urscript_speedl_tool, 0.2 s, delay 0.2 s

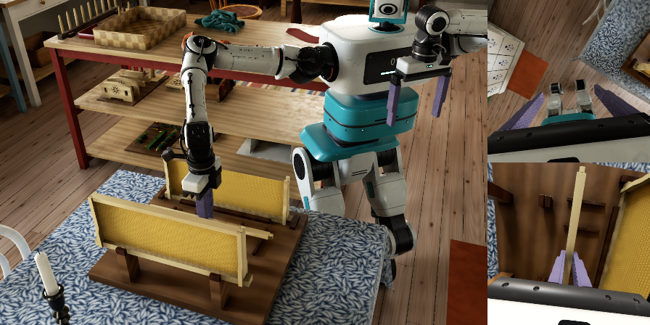R -122 826 973, 0 100 0, 37 0 93, 17. L 437 625 1143, 0 100 0, -95 0 -31, 128. Base. Camera 909, -2 55 83, 100 3 0

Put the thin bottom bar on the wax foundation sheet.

speedl(in_tool([0.002, 0.195, -0.174, 0.03, -0.01, -0.05]), a=5) # right
rq_move(255) # right
speedl(in_tool([0.000, 0.000, 0.000, 0.00, 0.00, 0.00]), a=5) # left
rq_move(0) # left
set_base([0.000, 0.000, 0.00])
